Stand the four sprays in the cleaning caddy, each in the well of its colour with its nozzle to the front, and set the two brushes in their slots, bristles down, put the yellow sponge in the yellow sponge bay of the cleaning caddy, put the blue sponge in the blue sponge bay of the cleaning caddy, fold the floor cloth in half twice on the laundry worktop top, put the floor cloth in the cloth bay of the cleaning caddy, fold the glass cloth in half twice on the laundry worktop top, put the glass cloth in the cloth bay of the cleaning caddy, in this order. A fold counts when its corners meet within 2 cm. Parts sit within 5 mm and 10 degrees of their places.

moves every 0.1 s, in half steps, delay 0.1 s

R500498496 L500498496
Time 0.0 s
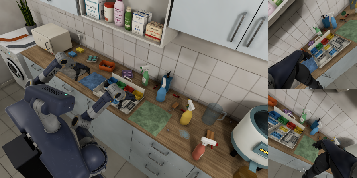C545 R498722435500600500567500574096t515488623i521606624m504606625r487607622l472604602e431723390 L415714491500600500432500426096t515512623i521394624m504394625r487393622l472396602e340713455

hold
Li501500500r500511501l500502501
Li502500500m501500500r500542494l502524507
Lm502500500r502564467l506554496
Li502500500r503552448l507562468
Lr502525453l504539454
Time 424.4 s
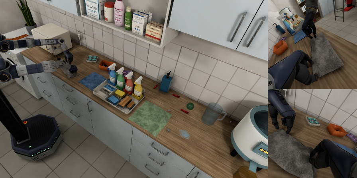C545 R356791596483597517569500572000t513539624i516554625m507545563r490543556l478542551e351701500 L334792636491599489424500565021t515479624i515428626m506457574r490460566l479461559e250734635

L499514497
L498514499
L498510499
hold
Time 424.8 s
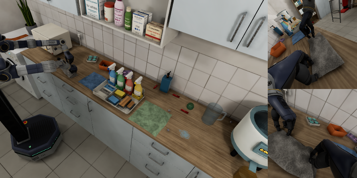C545 R356791596483597517569500572000t513539624i516554625m507545563r490543556l478542551e351701500 L335795636492599489427501568021t515479624i515428626m506457574r490460566l479461559e252735634

L498506499i499500499
hold
R498500499
Li499499500
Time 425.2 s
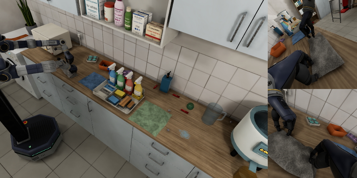C545 R356791595483597517569500572000t513539624i516554625m507545563r490543556l478542551e351702500 L335795636492599489427502568021t515479624i515428625m506457574r490460566l479461559e252735634

Lt500496500i500502500
Lt500495500i500503501
hold
Lt500495500i500504500
Lt500496500i500506500
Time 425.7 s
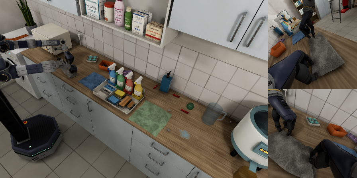C545 R356791595483597517569500572000t513539624i516554625m507545563r490543556l478542551e351702500 L335795636492599489427502568018t515476624i515429626m506457574r490460566l479461559e252735634

L496506500t500496500
Lt500495500i500506500
Li500507500
Lt500495500i501508500
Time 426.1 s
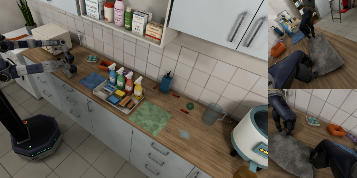C545 R356791595483597517569500572000t513539624i516554625m507545563r490543556l478542551e351702500 L335795636492599489427502568013t515472625i515432626m506457574r490460566l479461559e252735634

Lt499495500i500502499
Lt499495500
Lt500494500
Lt500494499
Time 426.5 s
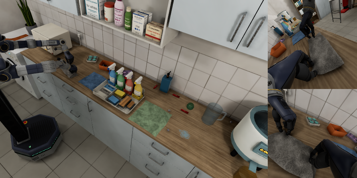C545 R356791595483597517569500572000t513539624i516554625m507545563r490543556l478542551e351702500 L335795636492599489426502568007t515467625i515433626m506457574r490460566l479461559e252735634

Lt500493499i500501500
Lt500494499
Lt500495500
Lt500496500
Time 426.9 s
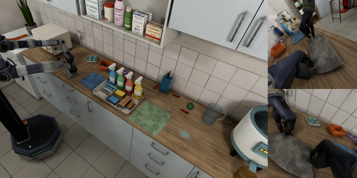C545 R356791596483597517569500572000t513539624i516554625m507545563r490543556l478542551e351702500 L335795636492599489426502568001t515461624i515433626m506457574r490460566l479461559e252735634

Lt500496500
Lt500494500
hold
Lt500495499
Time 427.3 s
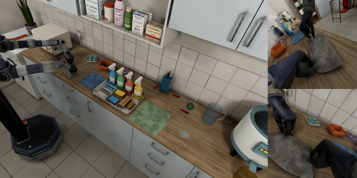C545 R356791596483597517569500572000t513539624i516554625m507545563r490543556l478542551e351702500 L335795636492599489426502568000t515458625i515433626m506457574r490460566l479461559e252735634

Lt500495498i501508499
Lt500490496i501513497m500500497r500500498l500500498
Lt500486495i502517496r500500497l501500497
Lm500500497
